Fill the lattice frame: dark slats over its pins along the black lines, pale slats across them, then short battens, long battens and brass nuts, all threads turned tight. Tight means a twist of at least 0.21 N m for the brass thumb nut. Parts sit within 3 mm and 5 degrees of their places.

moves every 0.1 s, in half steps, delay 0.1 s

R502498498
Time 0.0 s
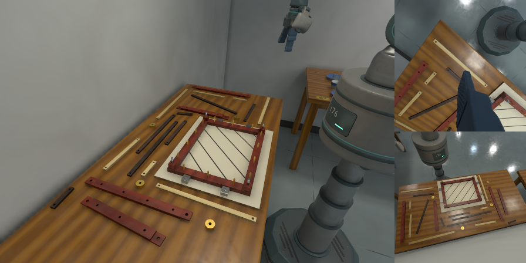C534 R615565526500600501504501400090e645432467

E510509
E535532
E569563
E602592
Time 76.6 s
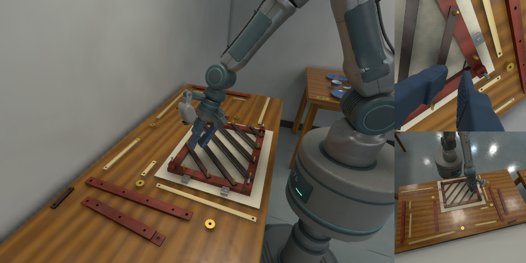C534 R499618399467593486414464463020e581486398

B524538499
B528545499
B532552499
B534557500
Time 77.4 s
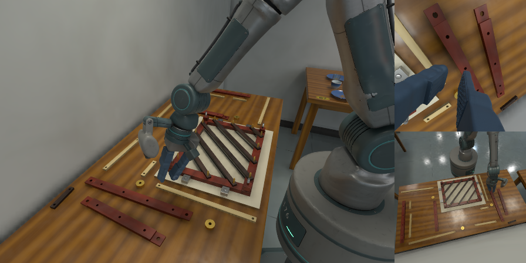C534 R475618356467594486414465463020e557486355

B537561500
B535558499
B533553499
B529547499
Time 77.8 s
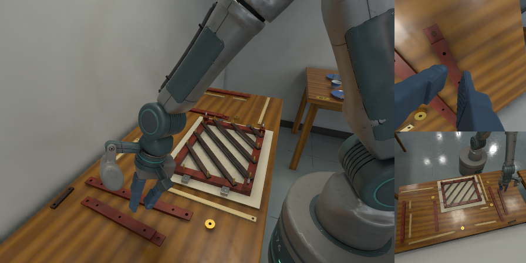C534 R461618332467594487414465463020e544486331

B525540500
B520533500
B515525500
B509515499
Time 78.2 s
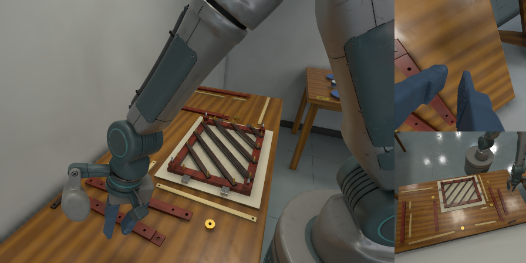C534 R454618319467594487414465463020e537486320

hold
hold
hold
hold
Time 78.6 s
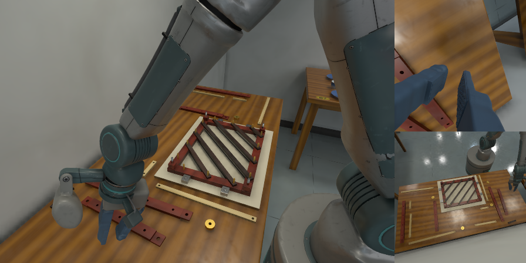C534 R452618317467593487414465464020e535486316

hold
hold
hold
R496498503500498500540
R489498508501494498540
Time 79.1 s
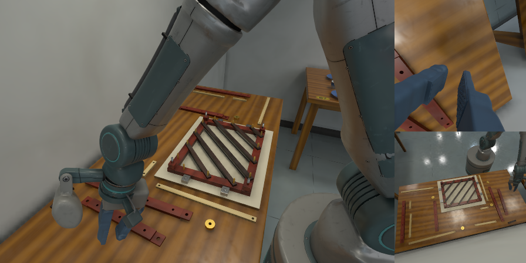C534 R452618317467594487414465464020e535486316

R468498521504484497540
R444498535504474497540
R420498547507464497540
R406498557507458497529
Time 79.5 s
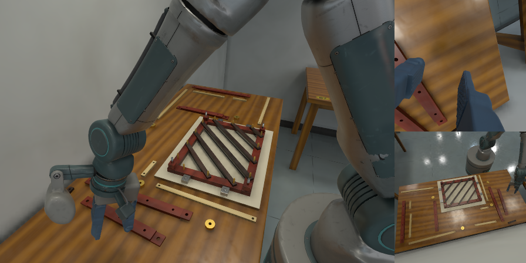C534 R444618322471594485419467452066e527492320

R400498562508454496500
R400500563508454497500
R401504561510454499500
R400510561510456500500
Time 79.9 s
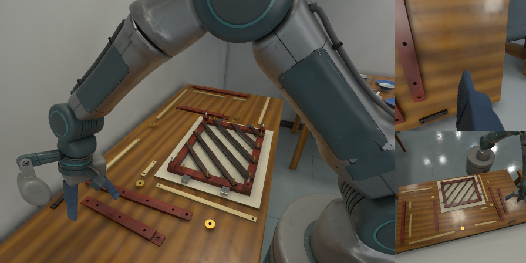C534 R424618335480596482437473427090e512506327

R400530562510456500500
R401548560510456501500
R411560555509460505500
R425558545509468505500
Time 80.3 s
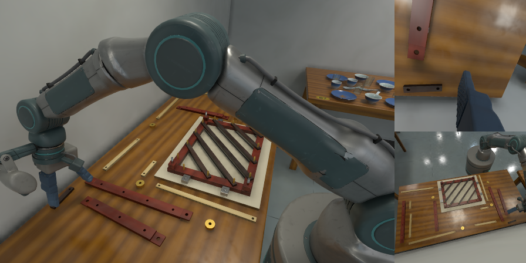C534 R404626348487598483463479410090e496532334

R452542528506480504500
R476522513503490503500
R492504502
R500498498500498502500
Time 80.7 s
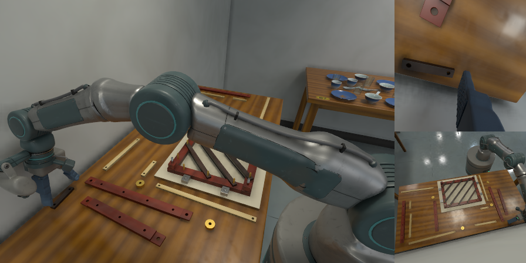C534 R395634353488598484475482405090e491546336

hold
hold
hold
hold
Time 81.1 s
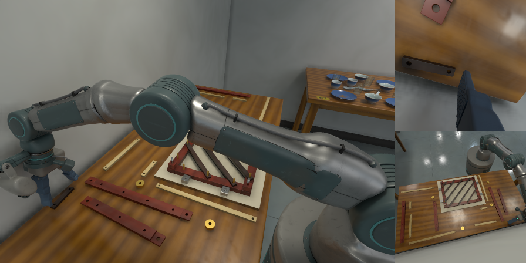C534 R395634353487598484476482405090e491547336

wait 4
R502498498
R500500498502502502500
R498510500
R498518500
R500524500500502500500
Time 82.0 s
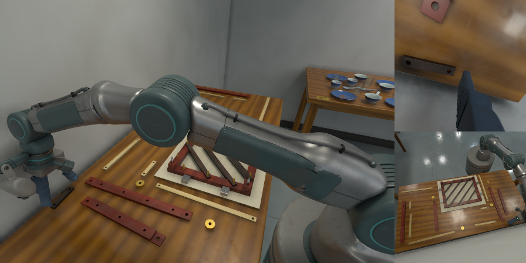C534 R394635353486598485475482405090e491549336

R502524498
R503518497
R503516497
R504512499
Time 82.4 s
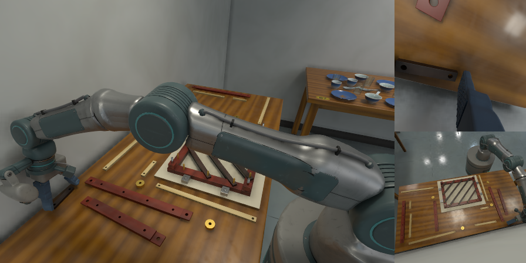C534 R393640354486598485474482405090e490551336

R504508499
hold
R503498497
hold
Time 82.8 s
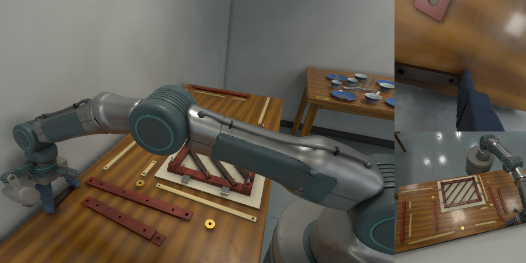C534 R393642354486598485474482405090e490552337

hold
R503496497500500500484
hold
hold
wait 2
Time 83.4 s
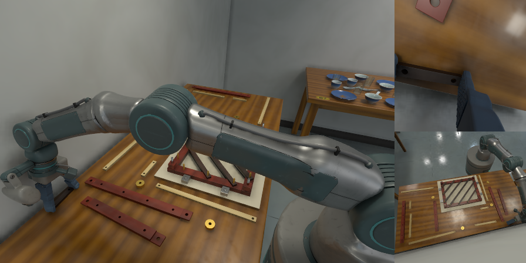C534 R394641354487598486474483405081e490552336

R501500498
R501500498498500500492
hold
hold
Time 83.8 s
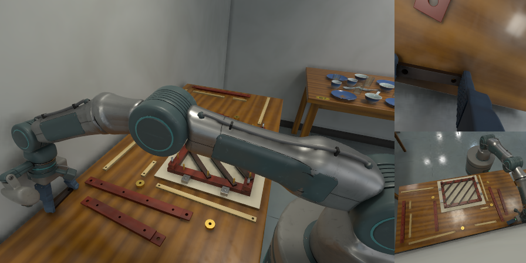C534 R394642354487598486474483405081e490552336

R503494497
R506484499
R515462503500498502500
R528438508500494502500
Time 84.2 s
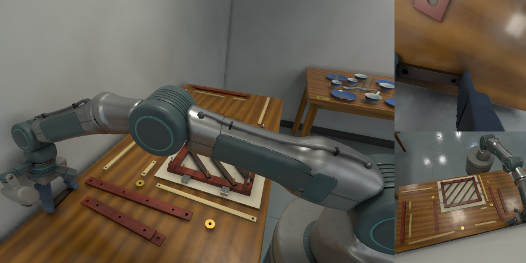C534 R394640354487598485474482405081e491549337

R557424516500488500500
R584422527500484500500
R607428537500480500500
R619438538500478498500
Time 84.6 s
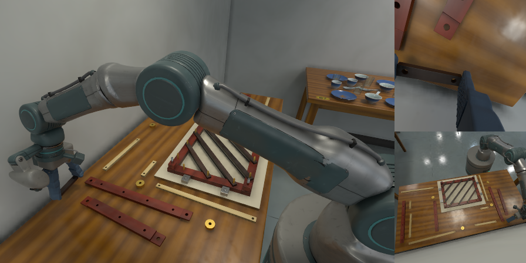C534 R403628357487598485481482403081e497533338

R624462539500476498500
R624480540500476498500
R622494541500476498500
R622496540500476498500
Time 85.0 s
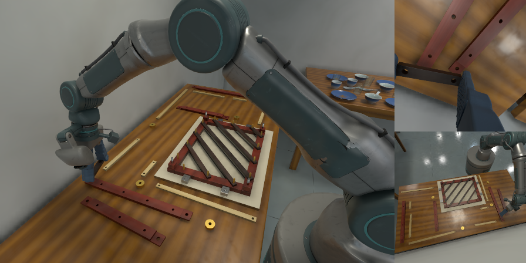C534 R430620366489598482499482402081e514510342

R622498541500476498500
R623498540500476498500
R624498542500476498500
R623498541500476498500
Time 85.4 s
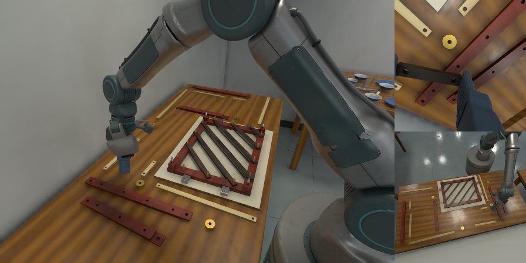C534 R451620373491598481513482402081e523503345

R622498542500476498500
R622498541500476498500
R618498539501476498500
R610498538501478498500
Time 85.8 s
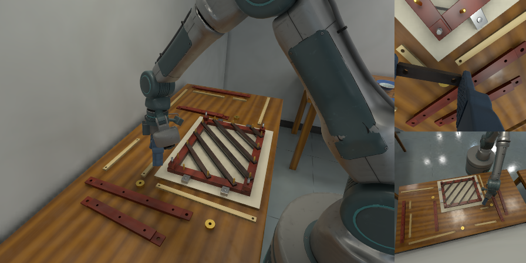C534 R475620382495598480529482406081e535496349

R585502529501484498500
R558506521501488498500
R529514509
R512520503
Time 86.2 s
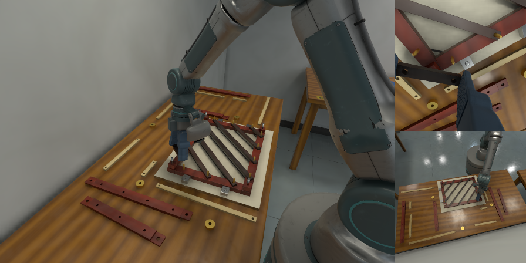C534 R493621388497598479540482410081e542493352

R503516499
R503508499
R503502499502500501500
hold
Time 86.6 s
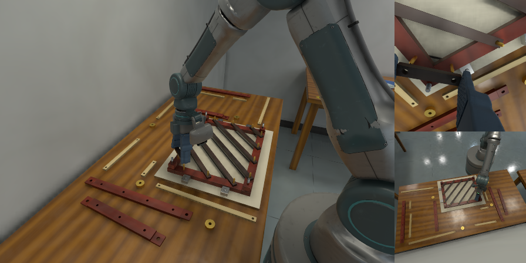C534 R494624388498598479541482411081e541494353

R501498498
hold
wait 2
R503502499502500501500
R503508499
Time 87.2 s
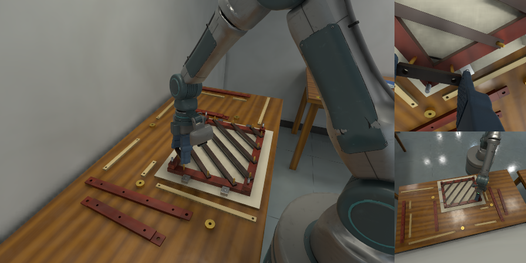C534 R494625389498598480541482410081e541494353

R503510499502502501500
R501508498502502501500
R501506498
R502506496
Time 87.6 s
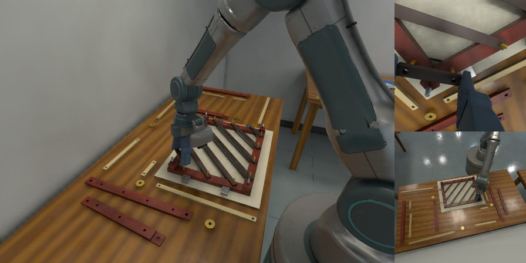C534 R494627389497598481540484410081e541495354

R503506499
R503510499
R503514499
R501520498
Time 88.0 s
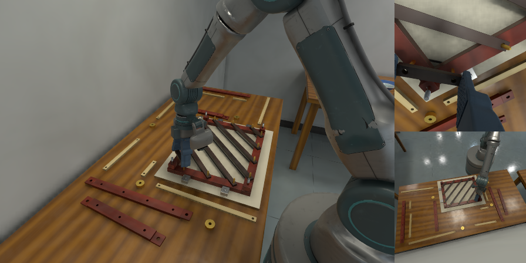C534 R494629389498598481540484410081e540496355

R501522498
R504522497
R504516497
R503508499
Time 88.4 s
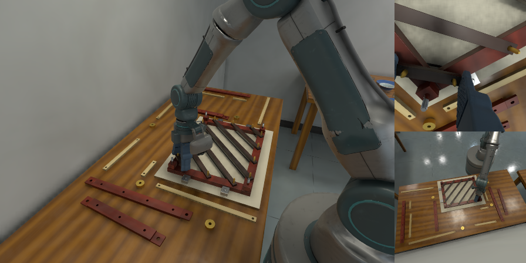C534 R494634389498598481540484410081e538498357

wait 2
R502498496500500500510
hold
R503498495
hold
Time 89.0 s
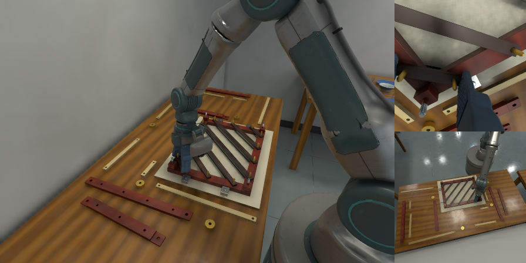C534 R494635389498598481540484410081e538499357

hold
hold
hold
hold
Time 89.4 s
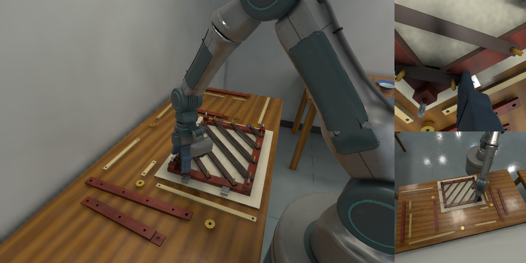C534 R494635388498598481540484410090e538499357

hold
R503490499
R503480499
R503462499
R501450498
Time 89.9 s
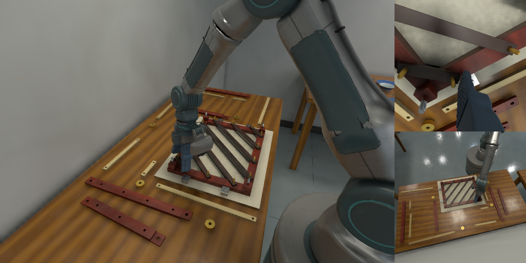C534 R494631388498598481540484410090e539497356

R498452499
R494466499500504500500
R474482499501516498500
R450492498502528496500
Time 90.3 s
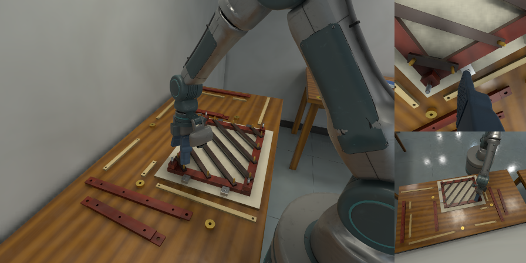C534 R492625389497598482536484408090e541494353

R421498496501544494500
R401500498498558493500
R387506498498566493500
R387516498499566494500
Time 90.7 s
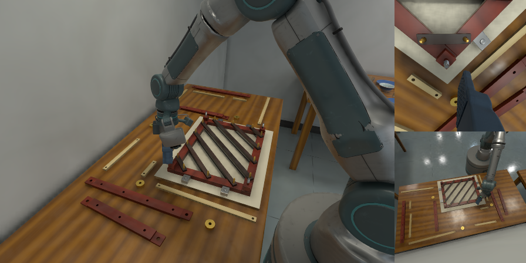C534 R476625389496598482506483402090e534498353

R398532496498560494500
R414542496498552496500
R443538498498536498500
R471524499500520500500
